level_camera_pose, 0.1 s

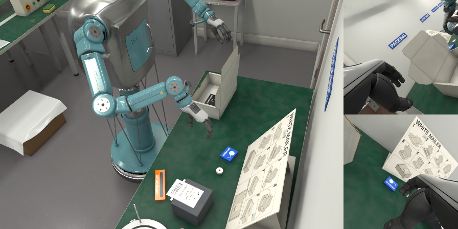R 18 969 902, -1 100 0, 76 1 -65, 76, tips 15 1 124, 21 92 125, 4 92 125. L 176 879 1418, 37 82 -44, -42 57 70, 39, tips 15 -20 124, 21 -74 125, 4 -73 126. Base. Camera 1880, -7 69 72, 99 10 0
R504742476499600500576501435076t500500500i500500500m500500500 L544720605537582456458557570039t500500500i500500500m500500500 B500500500

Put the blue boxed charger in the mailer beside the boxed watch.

R517742469500600500576500435076t500499500
